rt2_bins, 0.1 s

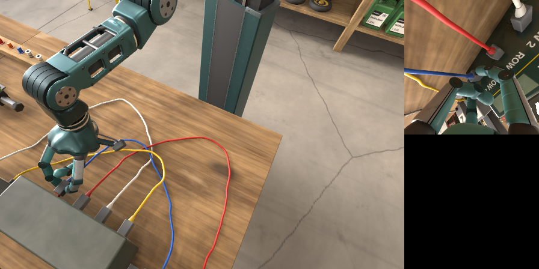R 625 96 924, 62 19 -76, 73 22 65, 26, tips 0 29 106, 16 9 150, -14 8 150. Base. Camera 582 430 1455, -43 -32 -84, -67 74 6

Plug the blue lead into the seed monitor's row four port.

0 131 129 128 128 128 128 235 128 128 128 128 128 128 128 128 128 128 128 128
